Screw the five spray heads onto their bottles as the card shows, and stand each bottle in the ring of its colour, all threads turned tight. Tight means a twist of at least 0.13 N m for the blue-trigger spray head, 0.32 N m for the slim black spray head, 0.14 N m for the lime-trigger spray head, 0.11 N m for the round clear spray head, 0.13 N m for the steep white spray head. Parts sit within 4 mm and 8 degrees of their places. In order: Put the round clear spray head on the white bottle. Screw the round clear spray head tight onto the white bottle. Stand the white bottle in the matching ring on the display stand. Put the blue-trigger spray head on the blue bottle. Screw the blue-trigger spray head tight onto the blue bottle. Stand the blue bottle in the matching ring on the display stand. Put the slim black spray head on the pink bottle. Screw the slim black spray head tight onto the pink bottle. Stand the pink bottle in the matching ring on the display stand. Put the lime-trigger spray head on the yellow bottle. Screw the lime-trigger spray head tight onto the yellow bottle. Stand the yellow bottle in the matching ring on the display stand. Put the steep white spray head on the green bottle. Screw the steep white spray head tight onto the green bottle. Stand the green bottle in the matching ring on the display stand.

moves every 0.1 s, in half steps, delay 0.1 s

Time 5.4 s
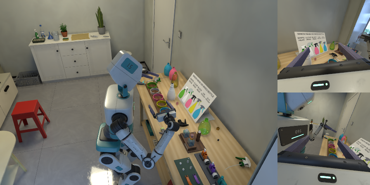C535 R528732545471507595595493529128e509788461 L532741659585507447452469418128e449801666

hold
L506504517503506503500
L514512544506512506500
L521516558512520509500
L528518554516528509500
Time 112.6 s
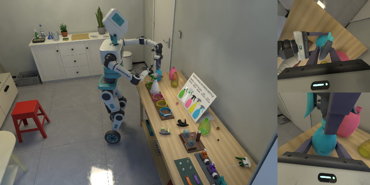C535 R552798763557556561573500432088e485745655 L548773759501600500546499589040e504711820

L500500500498390501500
L500500500498388501500
L500500500500388500500
L500500500500390500500e501492497
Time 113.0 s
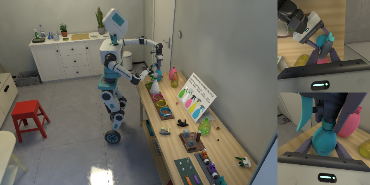C535 R552798764556556561573500432088e485745655 L548773759501600500465500594040e504711820

L500500500500390500500
L500500500499388498500
L500502500499388498500
L500500500498390501500
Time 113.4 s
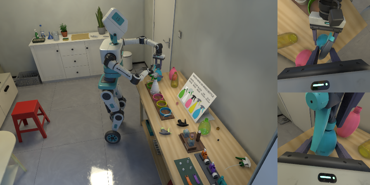C535 R552798764556556561573500432088e484745655 L548773759501600501407501536040e504710820

L500500500498390501500
L500500500500390500500
L500498500500390500500
L500498500499388498500
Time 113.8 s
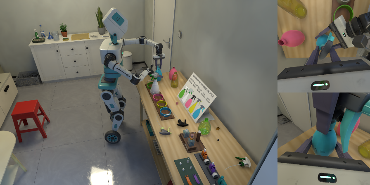C535 R552798764556556561573500432088e484744655 L548773759500600501410500456040e504711820

L500500500499388498500
L500500500498390501500
L500500500498390501500
L500500500500388500500
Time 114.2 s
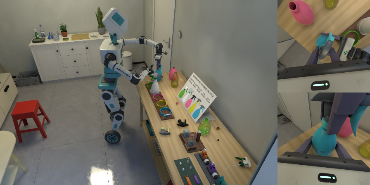C535 R552798764556556561573500432088e484745655 L548773759500600500473500404040e504711820

L500500500500388500500e499490498
L500500500500390500500
L500500500500390500500
L500500500500388500500
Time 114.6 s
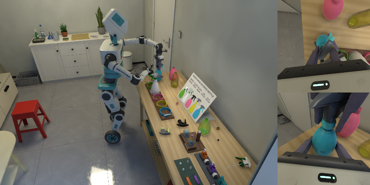C535 R552798764557556561573500432088e485745655 L548773759500600500553500415040e504709820

L500500500499388498500
L500500500499390498500
L500500500498390501500
L500500500498390501500
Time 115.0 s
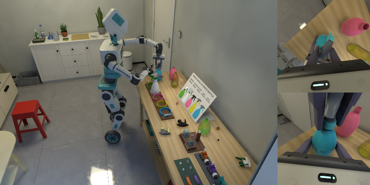C535 R552798764557556561573500432088e485745655 L548773759501600500598499482040e504709820

L500500500500414500500
L500500500500458500500
hold
hold
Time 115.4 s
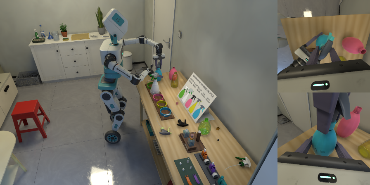C535 R552798764557556561573500432088e485745655 L548773759501600500595499532040e504709820

L500500500500500500492
hold
hold
L500500500500500500492
hold
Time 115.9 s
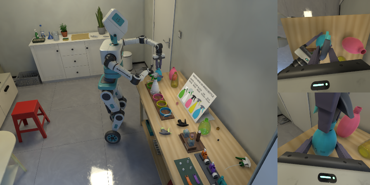C535 R552798763557556561573500432088e485745655 L548773759501600500595500532031e504709820

hold
hold
L500500500500500500492
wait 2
L500500500500546500500
L500500500500592500500
L500500500502606499500
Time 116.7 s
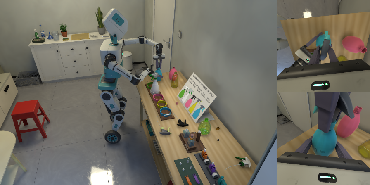C535 R552798764556556561573500432088e485745655 L548773759500600500598500519031e504709820

L501500502502608499500
L501500502502608499500
L501500502502608499500
L501500502502608499500
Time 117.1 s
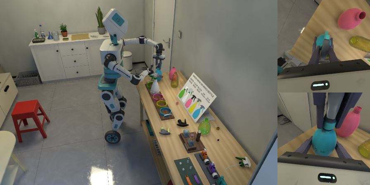C535 R552798764556556561573500432088e485745655 L548773759500600499581500442031e504709820

L500500500502608499500
L501500502502610499500
L501500502502610499500
L503500501502608499500
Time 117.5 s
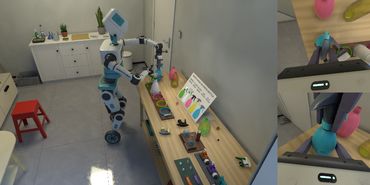C535 R552798764556556561573501432088e484745655 L548773759500600499513499401031e504710820

L503500501503608497500
L503500501503608497500
L501500502501608497500
L503500501502608499500
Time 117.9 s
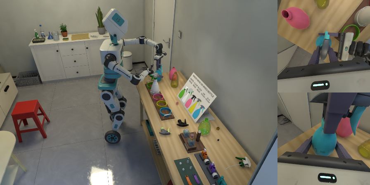C535 R552798764557556561573500432088e485745655 L548773759500600500437500422031e504711820

L503500501501608497500
L502500499501608497500
L502500499501610497500
L502500499501610497500
